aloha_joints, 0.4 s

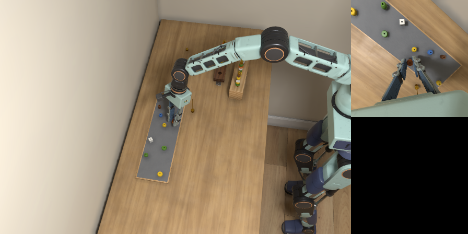R joints -3 63 -1 61 11 50 -57, 709 72 50, 12 14 -98, 80 -60 1, 20. Torso joints 438. Base. Camera 483 1000 1468, 13 -55 -83, -98 -18 -3
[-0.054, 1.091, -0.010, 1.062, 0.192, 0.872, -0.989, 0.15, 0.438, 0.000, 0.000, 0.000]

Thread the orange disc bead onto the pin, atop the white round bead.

[-0.011, 0.896, -0.070, 1.248, 0.224, 0.870, -0.842, 0.14, 0.438, 0.000, 0.000, 0.000]
